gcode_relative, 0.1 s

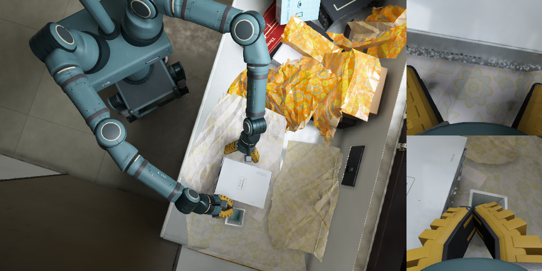R 846 87 916, 55 57 -61, 83 -43 36, 0. L 699 232 824, 41 -40 -82, -70 -72 0, 86. Camera 643 87 2060, -7 4 -100, 47 88 0

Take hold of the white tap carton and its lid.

T1 G91 G1 X0.0 Y0.2 Z0.0
T2 G91 G1 X0.0 Y0.2 Z0.0
